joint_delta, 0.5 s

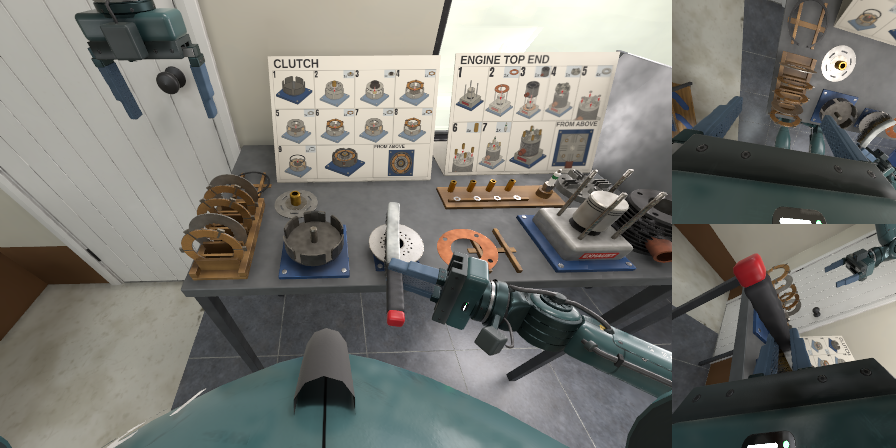R joints -6 65 -30 131 -22 16 -11, 348 -106 76, 44 90 -4, 17 -4 98, 17. L joints 124 34 -111 70 116 -98 33, 535 243 266, 0 0 -100, 0 -100 0, 110. Torso joints 325. Base. Camera 110 -2 434, 70 -2 -72, -3 -100 0

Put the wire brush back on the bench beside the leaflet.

R714542397466361556669483 B500500500
